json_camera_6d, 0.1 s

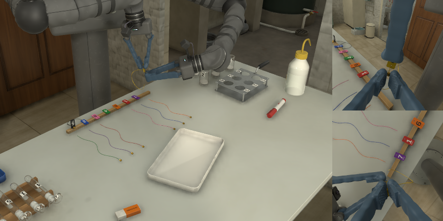R -81 -163 1459, 13 86 50, -98 4 18, 0. L -62 -125 1482, -97 24 11, -4 -52 85, 4. Camera 753, 2 -85 -52
{"right": {"position": [-0.081, -0.163, 1.459], "rotation": [-0.128, 0.515, -0.847, -0.983, 0.044, 0.176], "gripper": 0.000}, "left": {"position": [-0.062, -0.125, 1.482], "rotation": [-0.259, -0.820, -0.511, -0.035, -0.521, 0.853], "gripper": 0.004}}

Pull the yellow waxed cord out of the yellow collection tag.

{"right": {"position": [-0.082, -0.166, 1.457], "rotation": [-0.120, 0.519, -0.846, -0.982, 0.063, 0.178], "gripper": 0.000}, "left": {"position": [-0.058, -0.129, 1.480], "rotation": [-0.259, -0.819, -0.512, -0.036, -0.521, 0.853], "gripper": 0.000}}
